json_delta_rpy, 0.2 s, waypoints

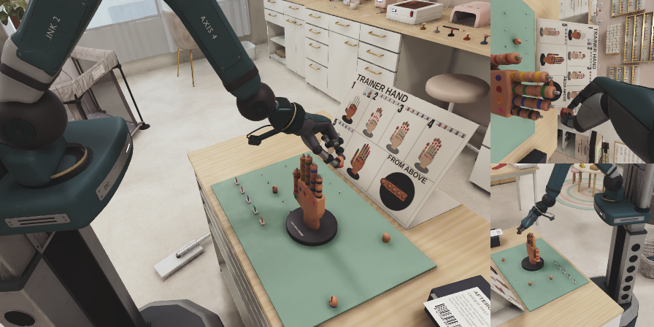R 619 91 240, 51 -40 -76, 62 78 1, 5, tips 15 33 124, 15 62 125, 6 45 62. Base. Camera 465 -512 685, -7 81 -58, 99 0 -12

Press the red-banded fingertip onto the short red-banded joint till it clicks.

{"arm": {"position": {"x": -34.3, "y": 32.5, "z": 26.8}, "rotation": {"roll": 0.0, "pitch": 0.5, "yaw": 4.0}, "grip": 0.00, "thumb": {"thumb_x": 0.9, "thumb_y": 8.9, "thumb_z": -2.3}, "index": {"index_x": 1.2, "index_y": -9.6, "index_z": -2.9}, "middle": {"middle_x": 0.0, "middle_y": 0.1, "middle_z": -0.2}}, "base": {"forward": 0.2, "left": 0.0, "turn_left": 0.0}}
